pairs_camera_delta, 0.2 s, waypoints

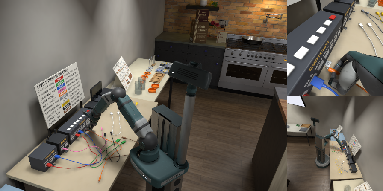R -458 288 1871, -60 79 12, 26 5 96, 1, tips 18 34 106, 19 55 108, 6 46 62. Base. Camera 2043, 3 -88 -48

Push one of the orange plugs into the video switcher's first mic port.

position x=-9 y=-2 z=+3 rotation rx=-2.3 ry=+0.9 rz=-2.2 grip=-1 thumb thumb_x=+1 thumb_y=+5 thumb_z=-3 index index_x=+1 index_y=-7 index_z=-4 middle middle_x=+0 middle_y=+0 middle_z=+0 | base forward=+0 left=+0 turn_left=+0.0
